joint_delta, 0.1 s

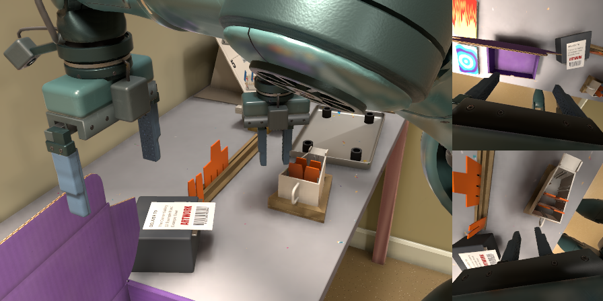R joints 99 20 -101 106 -84 80 -37, 395 -28 130, 0 -1 -100, -86 -51 0, 30. L joints -28 129 33 101 123 -83 29, 429 331 288, 0 0 -100, 0 -100 0, 110. Torso joints 372. Base. Camera 110 656 555, 43 -76 -48, -88 -47 -4

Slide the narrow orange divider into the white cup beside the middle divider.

R496464503457504497593500 B500500500
